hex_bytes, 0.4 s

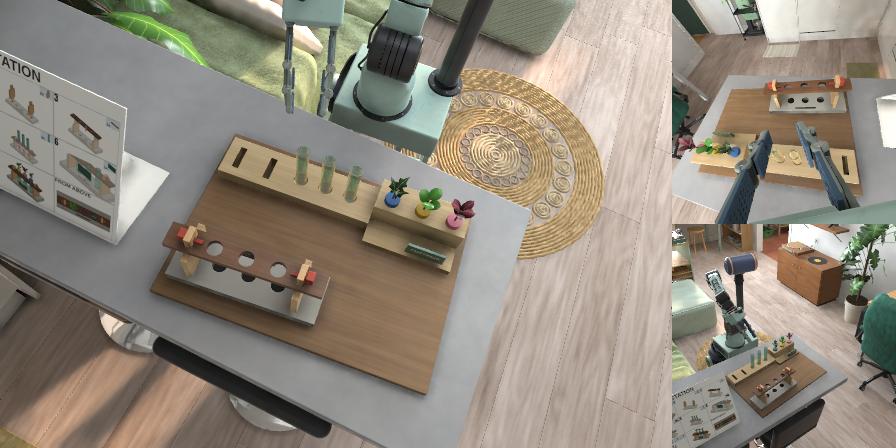R 22 684 566, -1 73 -68, -100 0 2, 42. Base. Camera 974, 9 89 44, 99 -10 0

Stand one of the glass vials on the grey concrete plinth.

6CD802949800800800B1F800800800
